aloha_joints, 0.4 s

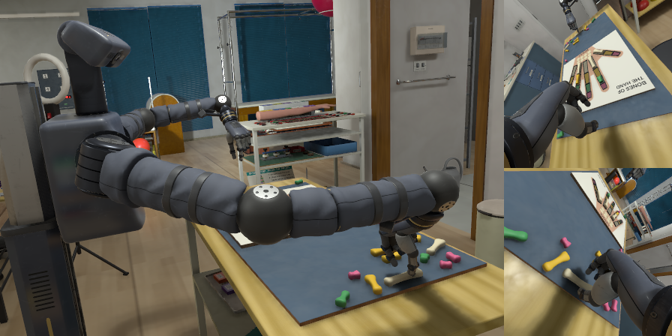R joints 72 48 -65 48 111 -85 -103, 621 -386 44, 20 1 -98, -8 100 0, 19, tips 15 23 124, 15 71 125, 7 44 74, -10 41 66, -21 39 59. L joints 97 70 -92 76 126 -82 -70, 520 410 162, 0 0 -100, -24 97 0, 20, tips 15 -23 125, 15 -71 126, 7 -44 74, -10 -41 66, -21 -39 60. Torso joints 550. Base. Camera 86 -1029 463, 31 92 -23, 94 -34 -8
[1.699, 1.224, -1.599, 1.334, 2.195, -1.440, -1.225, 0.21, 0.015, -0.023, 0.125, 0.015, -0.071, 0.126, 0.007, -0.044, 0.074, -0.010, -0.041, 0.066, -0.021, -0.039, 0.060, 1.249, 0.833, -1.127, 0.831, 1.942, -1.488, -1.794, 0.20, 0.015, 0.023, 0.124, 0.015, 0.071, 0.125, 0.007, 0.044, 0.074, -0.010, 0.041, 0.066, -0.021, 0.039, 0.059, 0.550, 0.000, 0.000, 0.000]

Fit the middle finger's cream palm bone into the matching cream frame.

[1.700, 1.224, -1.599, 1.334, 2.195, -1.441, -1.225, 0.20, 0.015, -0.022, 0.125, 0.014, -0.072, 0.126, 0.007, -0.043, 0.073, -0.010, -0.040, 0.065, -0.021, -0.039, 0.060, 1.243, 0.831, -1.179, 0.815, 1.980, -1.453, -1.825, 0.12, 0.015, 0.029, 0.124, 0.015, 0.065, 0.125, 0.007, 0.044, 0.074, -0.010, 0.041, 0.066, -0.021, 0.039, 0.059, 0.549, 0.000, 0.000, 0.000]
